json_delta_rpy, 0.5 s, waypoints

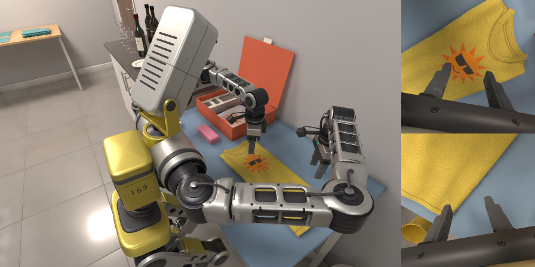R 494 -218 103, -6 -1 -100, 60 80 -4, 53. L 374 -14 103, 1 -2 -100, 60 80 -1, 54. Base. Camera -67 -502 687, 33 70 -63, 89 -45 -4

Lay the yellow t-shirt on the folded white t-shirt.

{"right": {"position": {"x": -11.2, "y": 72.4, "z": -25.8}, "rotation": {"roll": 2.0, "pitch": -0.2, "yaw": 32.2}, "grip": 0.51}, "left": {"position": {"x": -45.5, "y": -74.8, "z": -25.1}, "rotation": {"roll": -0.6, "pitch": -2.6, "yaw": 32.7}}, "base": {"forward": -0.1, "left": 0.0, "turn_left": 0.0}}
